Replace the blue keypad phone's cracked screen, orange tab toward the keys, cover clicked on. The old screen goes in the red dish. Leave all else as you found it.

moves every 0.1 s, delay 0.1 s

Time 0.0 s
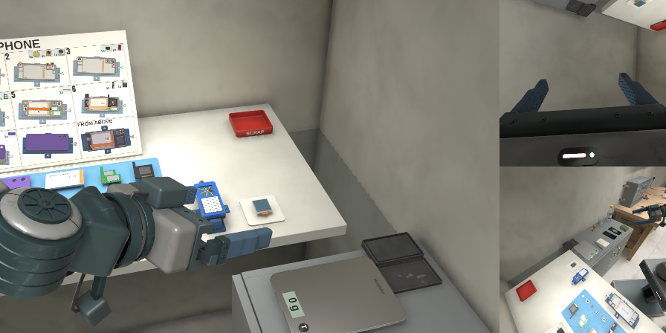C534 R495596367565540564428506569110e374545344

hold
B502500494
B507500479
B514499459
R501500501 B520499444
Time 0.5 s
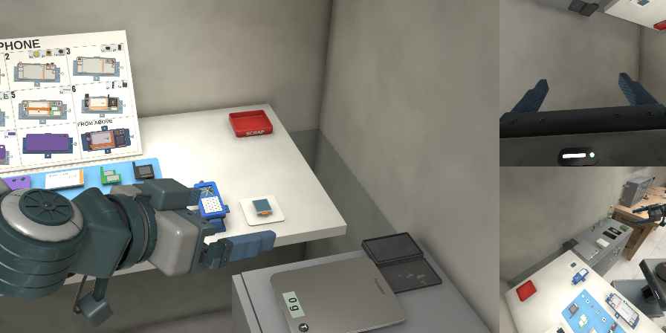C534 R498596364569540561432506573110e376545348

B522499439
B520499444
B515499455
R500500500 B509500474
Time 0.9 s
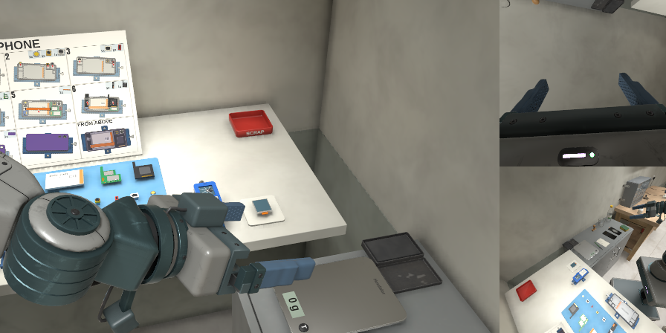C534 R509596355577540549444506583110e386545359

B504500495
R499500499 B503500511
B506500523
R499500501 B510500533
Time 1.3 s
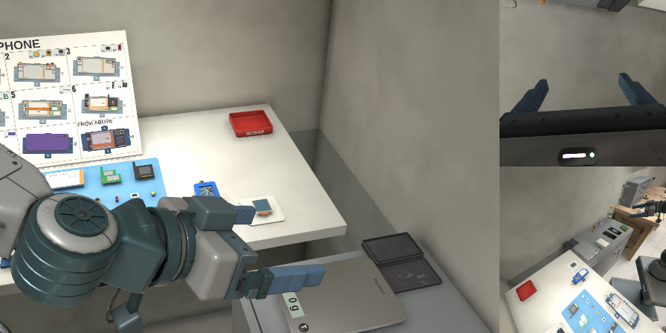C534 R509596358577540550444506582110e387545361

B514500542
B517501551
R499500500 B520501560
B522501567
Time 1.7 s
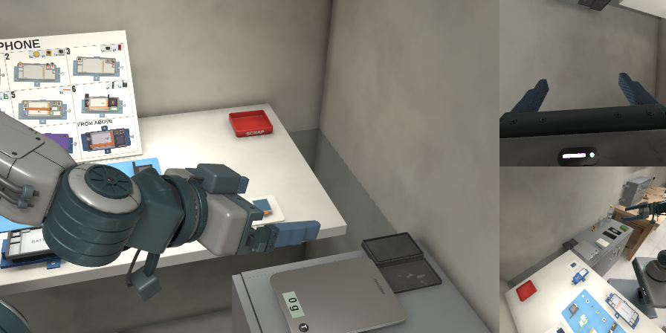C534 R508596377569540560433506574110e386545363

B524501572
B525502578
B527502583
B528502585
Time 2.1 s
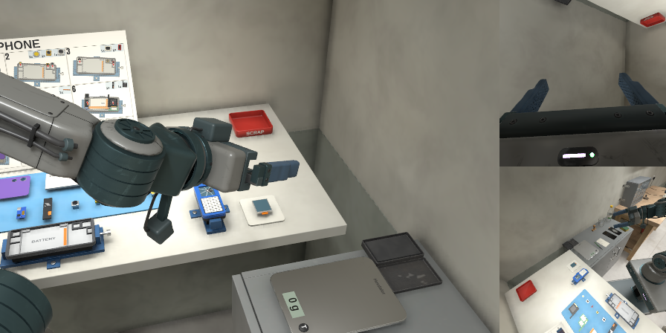C534 R501596406555540573418506557110e385545365

R499500501 B528502585
B527502585
B527502583
B526502578
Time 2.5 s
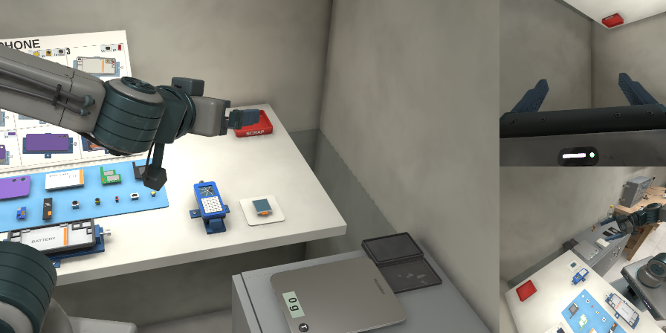C534 R483596439533540585406506533110e383545368

B525502573
B522502567
R501500499 B520502559
B517501550
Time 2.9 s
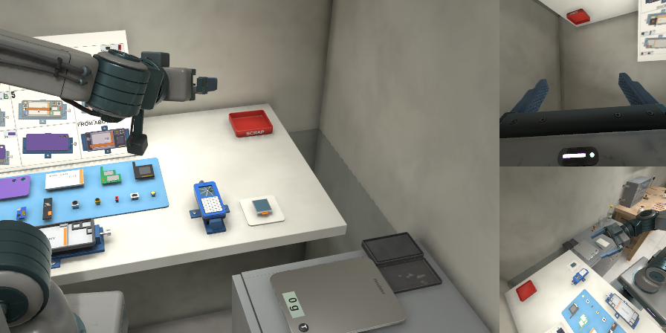C534 R466596459516540590401506515110e381545370

B514501540
B510501531
B507501522
B503501510
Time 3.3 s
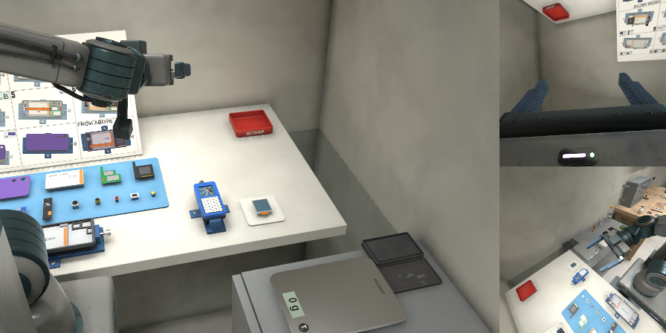C534 R457596466509540591400506507110e380545371

R501500499
hold
hold
R500500501
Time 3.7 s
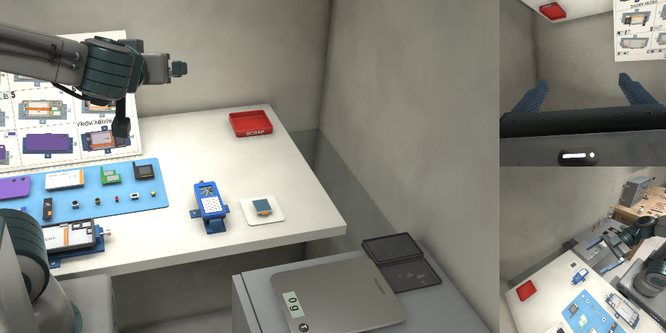C534 R458596466509540591400506507110e380545371

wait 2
B500500500
R500502500499499499500
R501504501498498496500
R502508501496495492500
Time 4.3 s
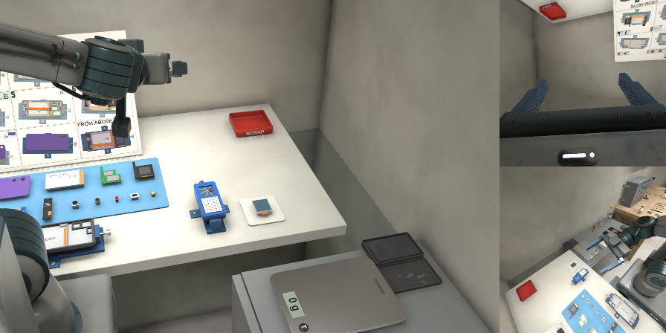C534 R458597466508541591400508506110e380544371

R503512502493493488500
R505517502491490485500e510495510
R505520502490487482500e512494513
R506523502488484479500e515493513
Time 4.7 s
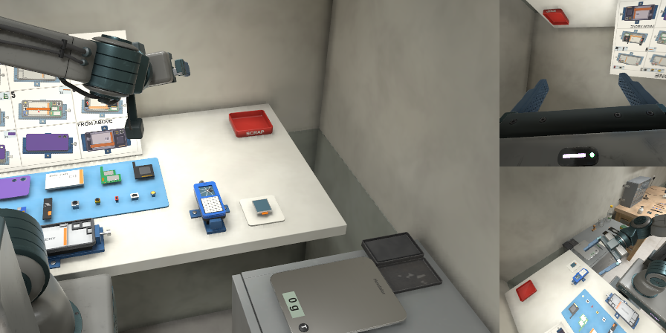C534 R459602467506549587404526492110e385542375

R507525501487481476500e518493513
R508527500487477474500e521493514
R509529499486474472500e523493515
R509530498486470472500e526493515
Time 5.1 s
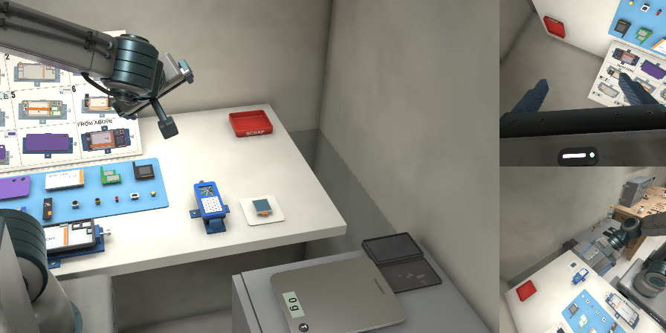C534 R463615467501566575430554454110e393540380

R510530497487467472500e528494515
R511530497488464472500e530495515
R512529496488461472500e531496514
R512528496489459473500e532497513
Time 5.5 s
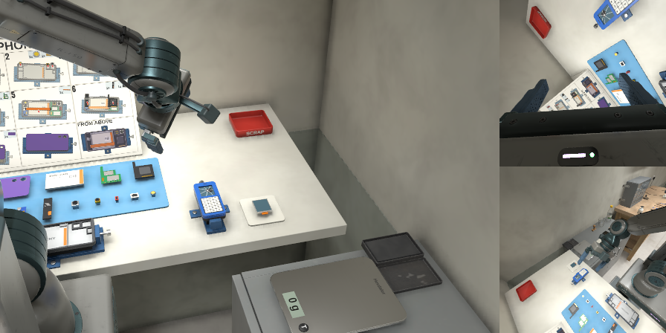C534 R466626466496578562479560423110e406537386

R513527496491458474500e532499512
R513525496492457476500
R513523496493456478500
R513521498495456480500
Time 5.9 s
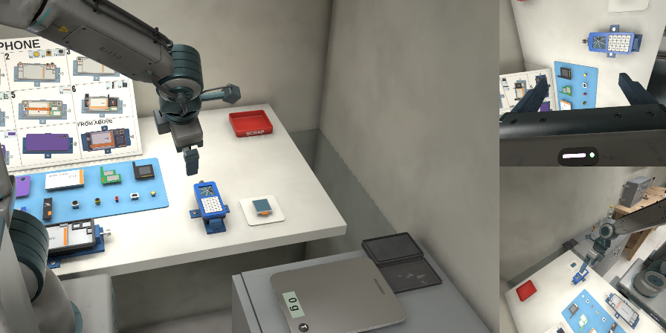C534 R472638464492589545555541428110e420537390

R514519499496458481500
R513517499497460483500e528504505
R512515500498462485500e527504502
R512513500499466487500e525505501
